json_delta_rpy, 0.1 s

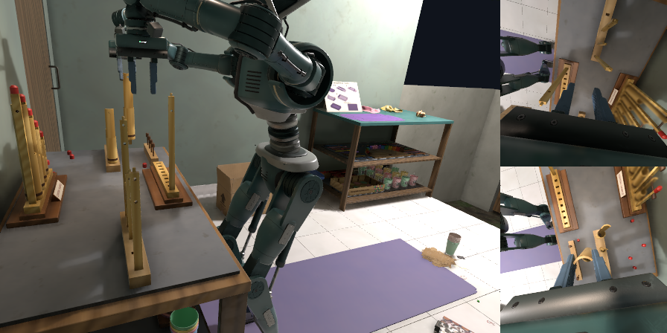R 479 -263 341, 0 34 -94, 100 1 0, 31. L 473 176 355, -1 0 -100, 100 1 -1, 34. Base. Camera 563 1011 456, -40 -85 -33, -91 40 8

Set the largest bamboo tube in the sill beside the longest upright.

{"right": {"position": {"x": -4.0, "y": 22.9, "z": 0.9}, "grip": 0.00}, "left": {"position": {"x": 13.6, "y": 9.6, "z": -7.8}}}
